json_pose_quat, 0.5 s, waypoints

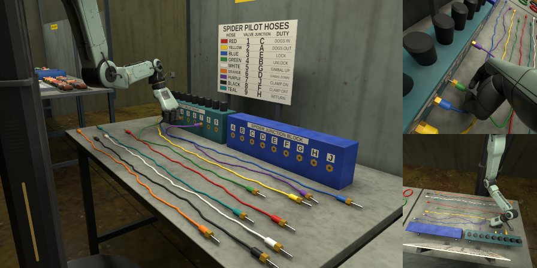R 455 272 55, 8 37 -92, 25 -91 -34, 1, tips 22 41 128, 24 70 131, 8 52 87, -13 49 77. Base. Camera 62 -1089 415, 36 89 -29, 93 -38 0
{"arm": {"position": [0.455, 0.272, 0.055], "rotation": [0.183, -0.974, -0.116, -0.064], "gripper": 0.001, "thumb": [0.022, 0.041, 0.128], "index": [0.024, 0.070, 0.131], "middle": [0.008, 0.052, 0.087], "ring": [-0.013, 0.049, 0.077]}, "base": [0.000, 0.000, 0.000]}

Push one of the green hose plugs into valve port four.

{"arm": {"position": [0.456, 0.274, 0.053], "rotation": [0.183, -0.974, -0.115, -0.062], "gripper": 0.000, "thumb": [0.022, 0.048, 0.128], "index": [0.024, 0.070, 0.130], "middle": [0.008, 0.052, 0.090], "ring": [-0.013, 0.049, 0.079]}}
